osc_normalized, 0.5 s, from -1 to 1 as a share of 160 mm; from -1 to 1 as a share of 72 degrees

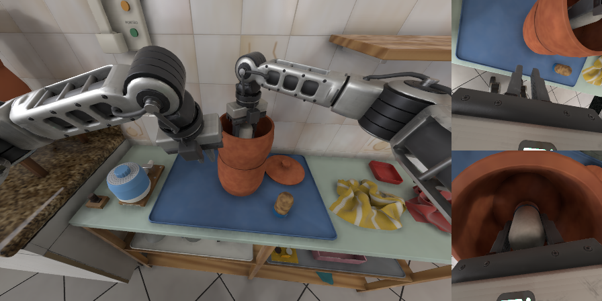R 525 -79 1039, 0 0 -100, 39 -92 0, 49. L 383 35 1088, 32 -18 -93, -5 -98 18, 17. Base. Camera 124 -3 1346, 74 -3 -67, -4 -100 0

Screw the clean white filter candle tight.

[-0.005, 0.000, -0.002, 0.000, 0.000, -0.828, 0.29, 0.000, 0.000, 0.000, 0.000, 0.000, 0.000, 0.69, 0.000, 0.000, 0.000]
